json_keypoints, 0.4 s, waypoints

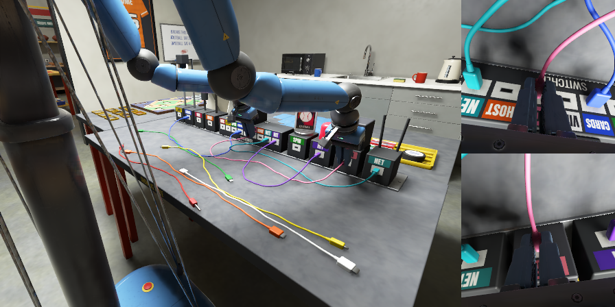R 567 -387 64, 40 1 -92, -1 100 0, 10. L 564 0 64, 38 0 -93, -1 100 0, 10. Base. Camera -167 -625 377, 65 66 -39, 71 -70 -1
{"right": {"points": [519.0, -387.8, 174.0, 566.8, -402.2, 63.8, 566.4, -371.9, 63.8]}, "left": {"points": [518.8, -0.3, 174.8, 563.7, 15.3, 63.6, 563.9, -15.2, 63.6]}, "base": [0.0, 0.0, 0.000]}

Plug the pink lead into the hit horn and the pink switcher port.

{"right": {"points": [527.0, -387.6, 180.5, 576.3, -397.4, 71.0, 576.0, -377.1, 70.9]}, "left": {"points": [528.3, -1.6, 182.0, 574.3, 8.6, 71.1, 574.5, -11.8, 71.2]}, "base": [-0.2, 0.0, -0.001]}
